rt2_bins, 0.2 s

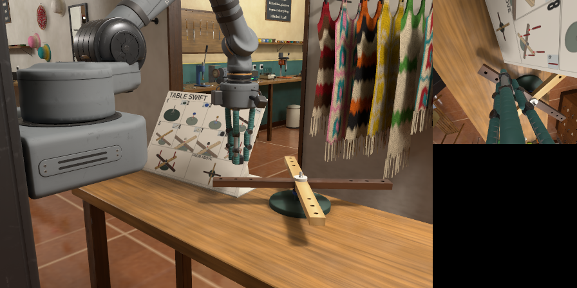R 547 77 125, -1 1 -100, 86 50 0, 30. Base. Camera -197 -560 400, 70 67 -24, 69 -72 -1

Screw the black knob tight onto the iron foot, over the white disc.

0 146 95 131 128 128 128 255 128 128 128
